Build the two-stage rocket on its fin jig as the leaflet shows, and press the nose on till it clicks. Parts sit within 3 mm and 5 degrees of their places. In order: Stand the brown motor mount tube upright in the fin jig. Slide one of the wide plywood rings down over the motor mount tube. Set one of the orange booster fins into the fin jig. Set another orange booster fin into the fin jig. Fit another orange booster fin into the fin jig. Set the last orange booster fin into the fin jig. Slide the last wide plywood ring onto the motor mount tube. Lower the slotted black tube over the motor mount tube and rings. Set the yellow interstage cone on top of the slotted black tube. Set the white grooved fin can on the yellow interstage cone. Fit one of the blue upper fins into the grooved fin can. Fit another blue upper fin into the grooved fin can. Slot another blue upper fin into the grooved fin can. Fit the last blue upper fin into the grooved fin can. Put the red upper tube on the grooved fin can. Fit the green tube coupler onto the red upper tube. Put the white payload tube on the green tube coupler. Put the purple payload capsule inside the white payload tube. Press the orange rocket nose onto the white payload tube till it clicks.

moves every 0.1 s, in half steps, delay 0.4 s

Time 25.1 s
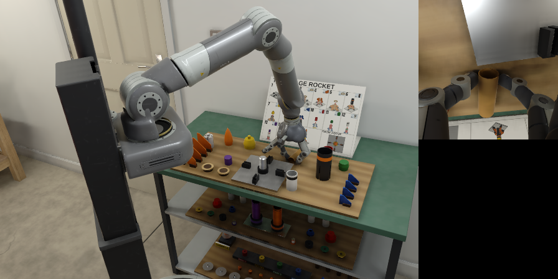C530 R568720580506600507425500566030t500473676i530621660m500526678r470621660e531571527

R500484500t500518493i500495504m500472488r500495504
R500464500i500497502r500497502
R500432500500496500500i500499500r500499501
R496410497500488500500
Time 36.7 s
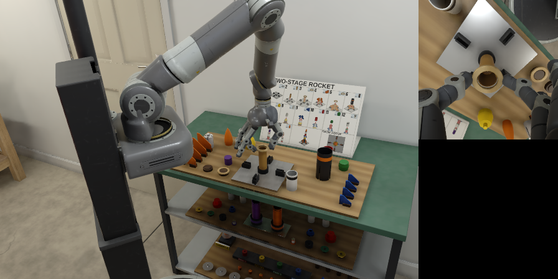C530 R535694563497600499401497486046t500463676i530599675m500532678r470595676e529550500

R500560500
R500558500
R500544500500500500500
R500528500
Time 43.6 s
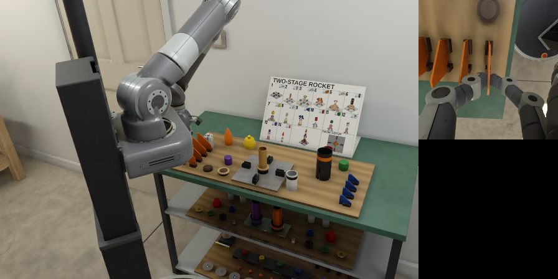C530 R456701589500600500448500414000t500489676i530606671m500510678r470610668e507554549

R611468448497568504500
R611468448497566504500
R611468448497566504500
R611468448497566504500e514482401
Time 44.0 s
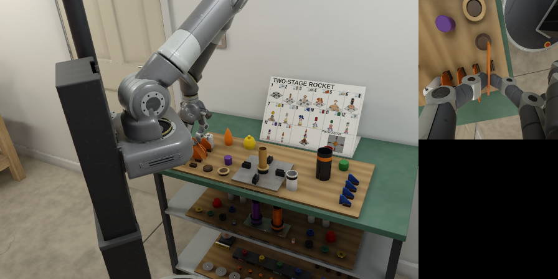C530 R476690580499600499419498441000t500489676i530604673m500510678r470600673e515543528

R611468448497566504500
R611468448499566503500
R606472448499564503500
R589506458499552503500
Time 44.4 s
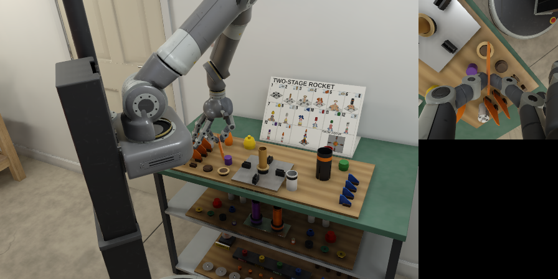C530 R500683568495600500401495489000t500489676i530605672m500510678r470595675e519537505

R566542471499538503500
R535552485500522500500
R511542496
R500522500
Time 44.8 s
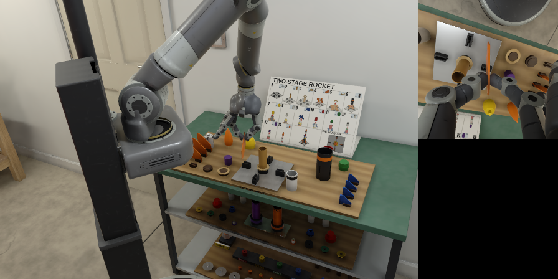C530 R523677557493600503407492537000t500489676i530605672m500510678r470595675e519536489

hold
hold
hold
R499512503499500498500
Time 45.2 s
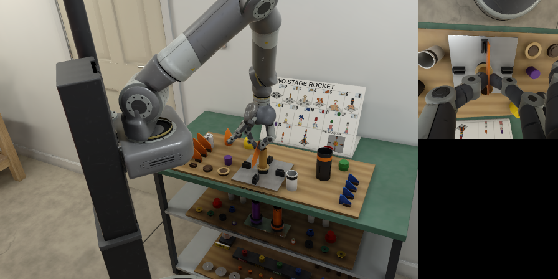C530 R530687554492600504414491550000t500489676i530605672m500510678r470595675e524542490

R504528507498500496500
R506540511498498496500
R506546511498498496500e517530532
R503538505498500496500e514526526
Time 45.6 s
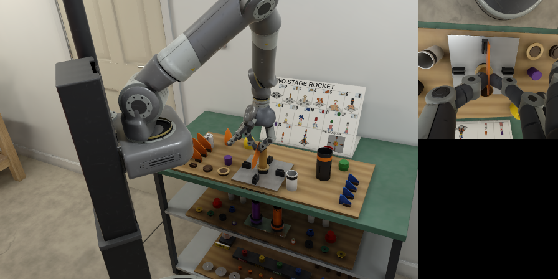C530 R530687554493600503413492549000t500489676i530605672m500510678r470595675e524542491

R501526502
R500522500
R500524500
R500524500
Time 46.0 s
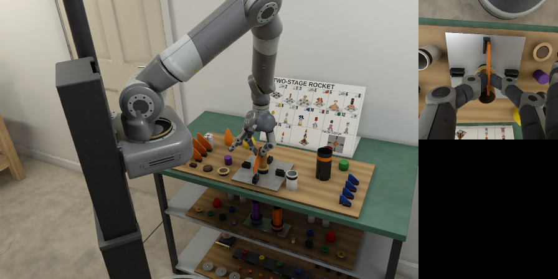C530 R531696556495600502413495549000t500489676i530605672m500510678r470595675e527548498

R500522500
R500512500
R500504500
hold
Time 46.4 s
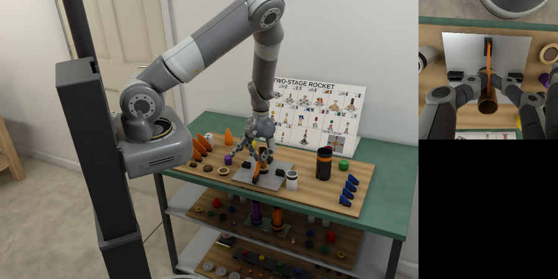C530 R531701556495600501413495549000t500489676i530605672m500510678r470595675e529550500

hold
Rt500507497i500502499m500489495r500499501
Rt500502499i500501499m500496499r500500501
Rt500499500i500501500m500501500r500500499
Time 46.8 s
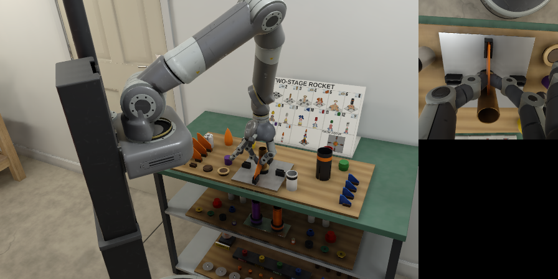C530 R531704556496600501413495549000t500489676i530605672m500510678r470595675e530552501

Rt500498500m500502500r500500499
Rt500497500i500499500m500503500
Rt500496500m500504500r500501500
Rt500494500i500508495m500505500r500515493
Ri500513492r500517491
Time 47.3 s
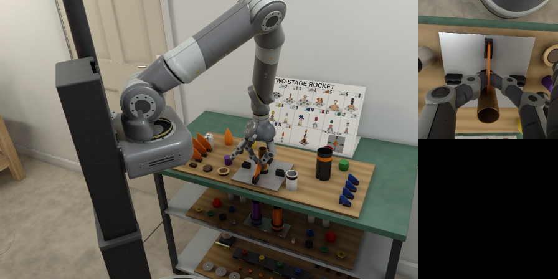C530 R531704556496600502413495549000t500488676i530606671m500511678r470595676e530552501

Ri500519486m500502500r500520488
Ri500511491r500516489
R500496500i500510492r500511492
R500482500i500508494r500507494
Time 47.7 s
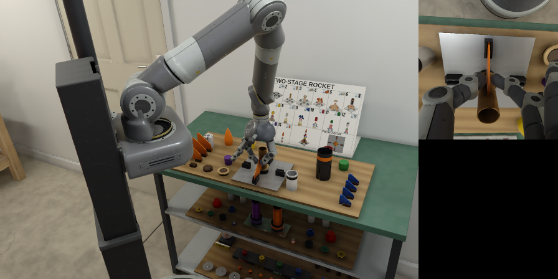C530 R531704556496600501413495549009t500483676i530604673m500516678r470603672e530552501

R500462500
R496430502500498500500
R488408507500492500500i500501499
R457418526500472500500i500502498
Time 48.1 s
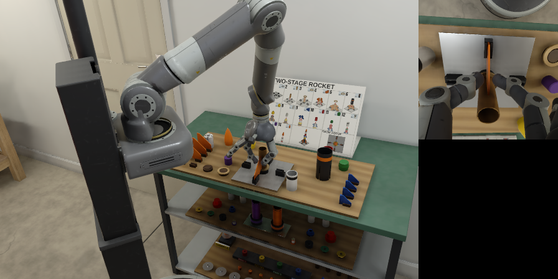C530 R531704556496600501413495549013t500481676i530619662m500517678r470621660e530552501

R424444544499452498500
R405482559499440498500e486492549
R396512564499436498500i500503497e499514569
R393524563499434498500
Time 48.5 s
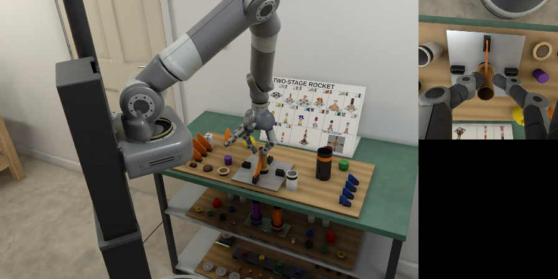C530 R529687558496600502410496544013t500481676i530623659m500517678r470624657e522540496

R393524563500434500500
R393524563502434499500
R395526562502434499500
R396526564502434499500
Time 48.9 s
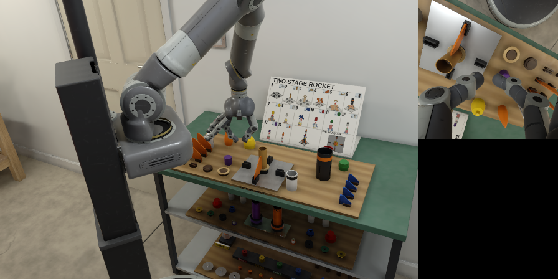C530 R511684569497600500400497506013t500481676i530622659m500517678r470624657e520539506

R398524563502436499500
R400522559502438499500e469538581
R408520553503442501500
R433516539503458501500
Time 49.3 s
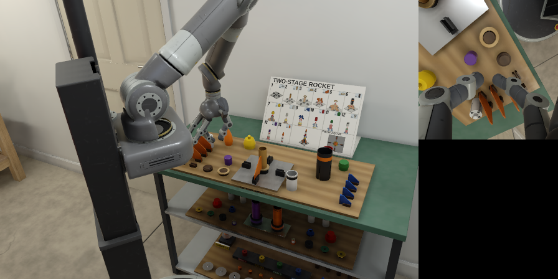C530 R485691585499600499413499451013t500481676i530622659m500517678r470624657e515547532

R459510525502474499500
R481504511502488499500
hold
hold
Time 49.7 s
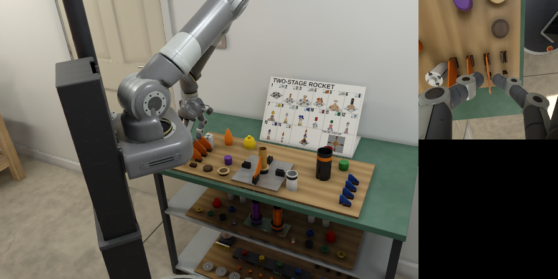C530 R465696597500600499444499417013t500481676i530622659m500517678r470624657e508554548

hold
R500510500501500502500
R500522500
R502536499
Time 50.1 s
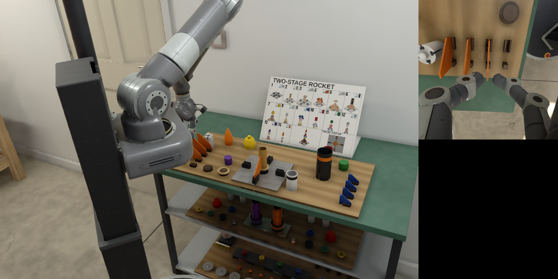C530 R461696600501600500451500413013t500481676i530622659m500517678r470624657e506555550

R502542499
R499534498
R499522498t500504500i500503497m500496500
R500510500t500505500m500495500
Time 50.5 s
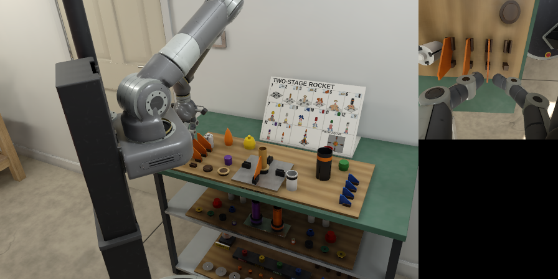C530 R461699600500600500451500413013t500481676i530622659m500517678r470624657e507557551

Rt500505500m500495500
Rt500505500i500503497m500495500
Rt500505500m500495500
Rt500505500m500495500
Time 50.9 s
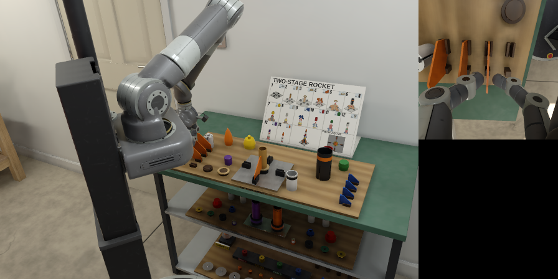C530 R461706600500600500451500413012t500481676i530622659m500516678r470624657e507562554

Rt500502499i500503497m500496498
Rt500505497i500500499m500490495r500495504
Rt500508495i500496503m500485492r500493506
Rt500509496i500494505r500492506
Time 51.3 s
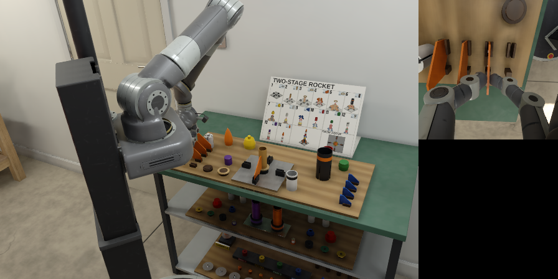C530 R461707600500600501451500413000t500487676i530621660m500511679r470624657e507562555

R500498500t500509496i500495504r500492506
R500484500i500496503m500486494r500492506
R504470498500506500500i500496502r500492505
R524462489498532501500i500497502r500492505e518474467
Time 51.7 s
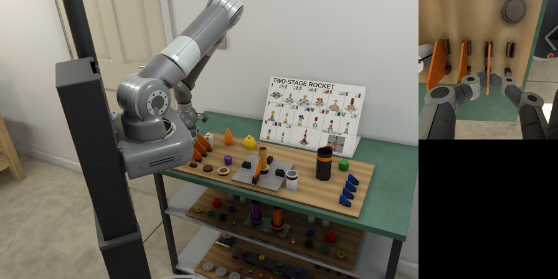C530 R461707600500600500451500413000t500488675i530615665m500509678r470619661e507562555

R546462479498562501500i500498501r500492505e530472451
R564472472498584501500i500495503r500492505
R572480465497598504500i500495503r500492505
R575484466497604504500i500495503r500491504
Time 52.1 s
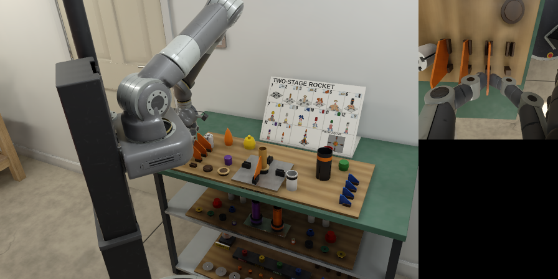C530 R462702599500600500446500416000t500488675i530609670m500509678r470609668e508558551

R577484467499604503500
R577484465499604503500e527478437
R576486463499604503500e524480436
R577486465499602503500
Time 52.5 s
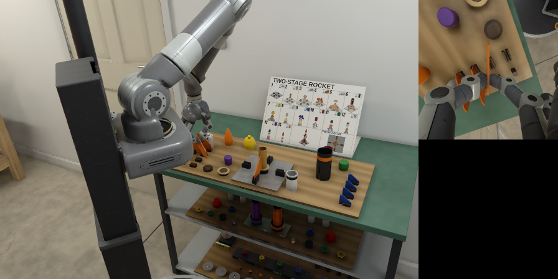C530 R476696593498600500406498467000t500488675i530605672m500509678r470600674e515552538

R575484466501602502500
R575484466502604504500
R574484464502604504500
R576484463503604501500e495472457
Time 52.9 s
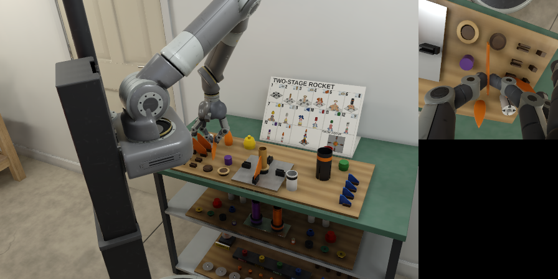C530 R493693585496600502411496545000t500488675i530603673m500509678r470595676e519547524

R573484467502602499500
R569486467503598501500
R562488473503588501500
R546494479502562499500
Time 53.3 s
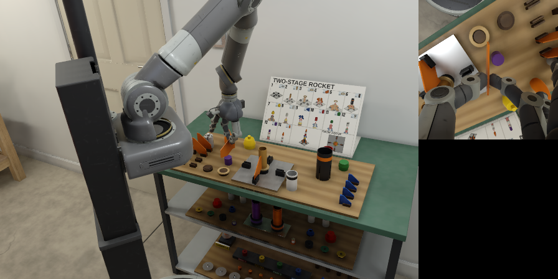C530 R507690578497600505461494592000t500488675i530603673m500509678r470595676e519542516

R526500488500536500500
R511502494500516500500
hold
hold
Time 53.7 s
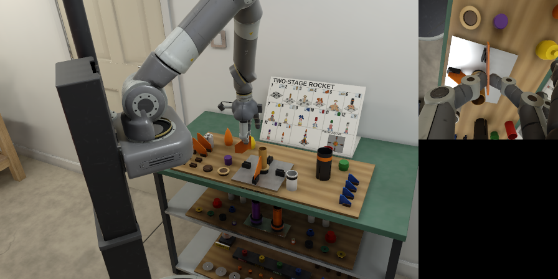C530 R524687570502600508539492592000t500488675i530603673m500509678r470595676e516536510

hold
R502514499497500499500
R505528497
R509540495496500502500
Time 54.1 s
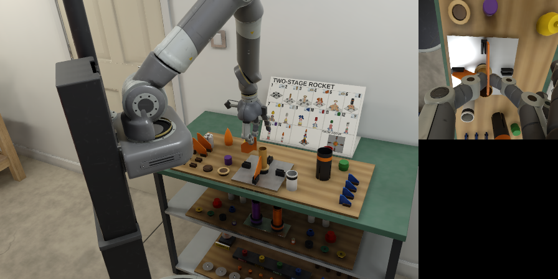C530 R526687569503600508549491587000t500488675i530603673m500509678r470595676e516535510

R511546492496498502500
R506538494497498499500
R502526499e509520513
R498522501500500500500e509518509
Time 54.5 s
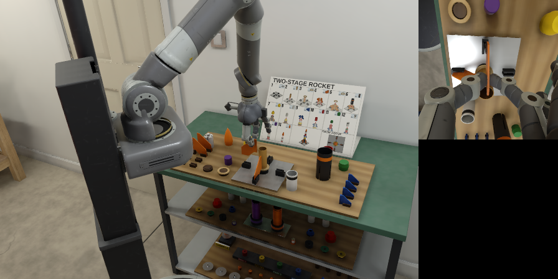C530 R527691569503600507549493587000t500488675i530603673m500509678r470595676e518539513

R501526497e508516514
R502526499e505516518
R498522501e505514513
R500510500
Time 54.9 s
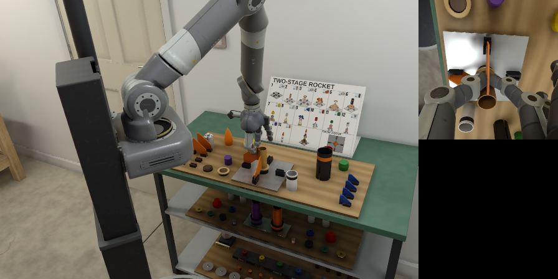C530 R528698568503600505548495587000t500488675i530603673m500509678r470595676e520543516

R500502500
hold
hold
Rt500505498m500493497
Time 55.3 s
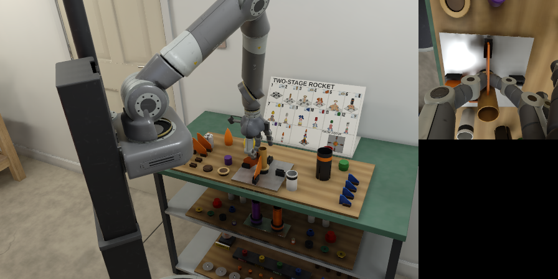C530 R528704568502600505548495587000t500488675i530603673m500509678r470595676e522547519

Rt500499500m500499500
Rt500498500m500501500
Rt500497500m500502500
Rt500496500m500504500
Rt500495500i500506496m500506500r500509496
Ri500513492r500516492
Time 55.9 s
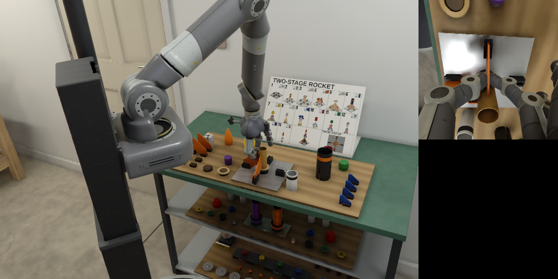C530 R528704568502600505548495587000t500487675i530603673m500510678r470595676e522547519

Ri500517488r500517491
Rr500516489
Ri500510492r500514489
R500490500r500511491
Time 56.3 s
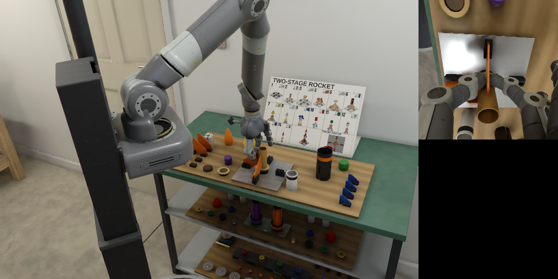C530 R528704568502600505548495587009t500483676i530605672m500515678r470599674e522547519

R500474500i500504496
R498446501500498500500r500504497
R495412503500492500500i500502498
R477408513500466500500i500503497
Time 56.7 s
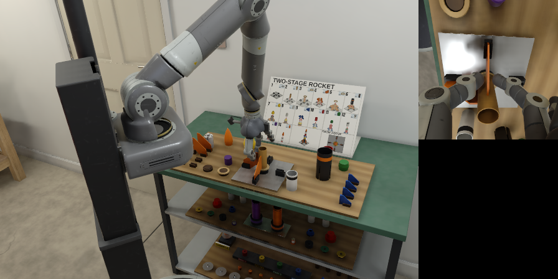C530 R528704568502600505548495587012t500481676i530622660m500517678r470619661e522547518

R451430531498428501500i500503497
R432466546496400500500i500505496e504502498
R424498553496390500500i500503497
R422516554498388501500i500504496
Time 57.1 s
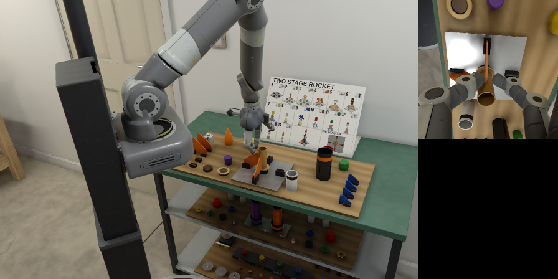C530 R527689569503600505543494590012t500481676i530621660m500517678r470625657e517537510

R423520551498388501500i500501499
R423522551499388498500i500501499
R421522552499388498500e501538561
R421520552499388498500e498540563
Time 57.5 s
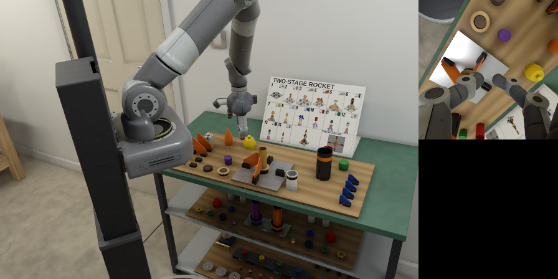C530 R512684578499600503470497595012t500481676i530623658m500517678r470625657e518540514

R423520551501390497500e492538564
R423520551502388499500
R422520550501388497500
R424520549501392497500
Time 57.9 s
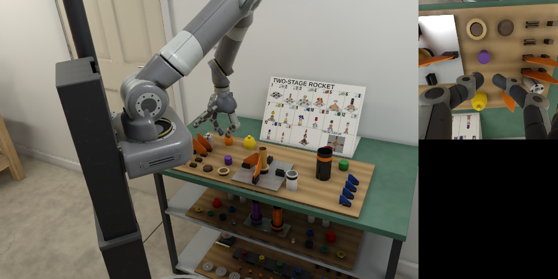C530 R495689590498600500408498539012t500481676i530624657m500517678r470625657e519548528

R428520547502396499500
R442516539502414499500e480530547
R462510526502440499500
R478506514503468501500
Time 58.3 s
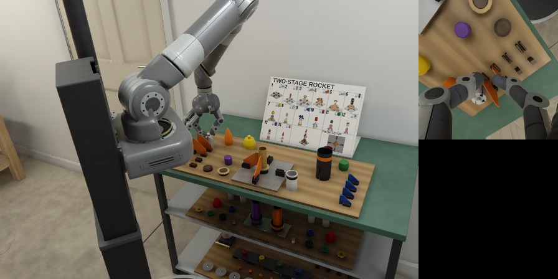C530 R478693601500600499410499456012t500481676i530625657m500517678r470625657e514556543

R491502505501488502500
hold
hold
R500510500
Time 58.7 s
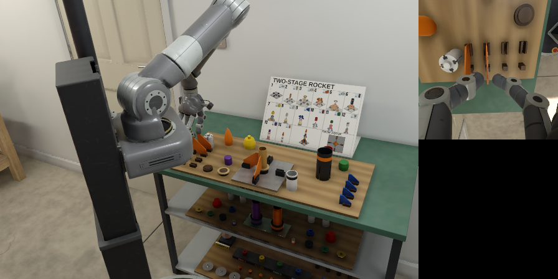C530 R467696609500600500449500414012t500481676i530625657m500517678r470625657e510561551

R500522500
R500536500
R500540500
R500534500
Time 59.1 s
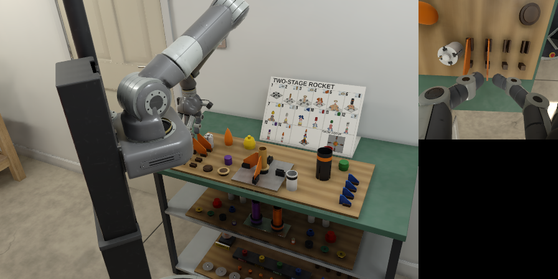C530 R466697609500600500451500413012t500481676i530625657m500517678r470625657e510561551

R502524499t500504500m500496500
Rm500495500
R500502500t500504500m500495500
Rt500504500m500495500
